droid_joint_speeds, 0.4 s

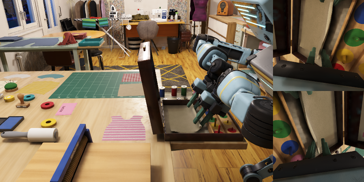R joints 140 22 -96 123 71 -88 11, 480 -40 40, 53 1 -85, 85 3 53, 20. L joints 134 32 -91 130 68 -92 9, 472 94 36, 52 0 -85, -85 -3 -52, 20. Torso joints 296. Base. Camera 644 900 523, 9 -91 -40, -100 -8 -3

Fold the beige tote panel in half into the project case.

[0.03, 0.01, 0.04, 0.03, 0.06, -0.03, 0.01, 0.82, 0.04, 0.00, 0.05, 0.02, 0.07, -0.04, 0.01, 0.82, 0.000, 0.000, 0.000, 0.000]
